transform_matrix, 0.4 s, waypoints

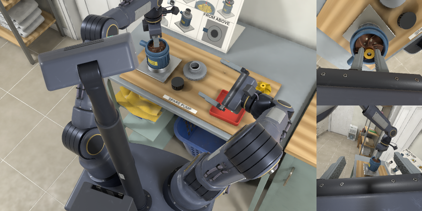R 331 -141 361, 37 92 -7, 85 -31 42, 110. L 600 167 166, -1 0 -100, -90 -45 1, 24. Camera -342 -284 1244, 50 26 -83, 35 -93 -8
right matrix: -0.365 0.852 0.375 0.331 0.217 -0.314 0.925 -0.141 0.905 0.419 -0.070 0.361; gripper: 0.110
left matrix: 0.446 -0.895 -0.007 0.600 -0.895 -0.446 0.001 0.167 -0.004 0.006 -1.000 0.166; gripper: 0.024

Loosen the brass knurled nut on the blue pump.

right matrix: -0.365 0.852 0.375 0.331 0.217 -0.314 0.924 -0.141 0.905 0.419 -0.070 0.361
left matrix: 0.965 -0.261 -0.003 0.600 -0.261 -0.965 0.007 0.167 -0.004 -0.006 -1.000 0.167; gripper: 0.039
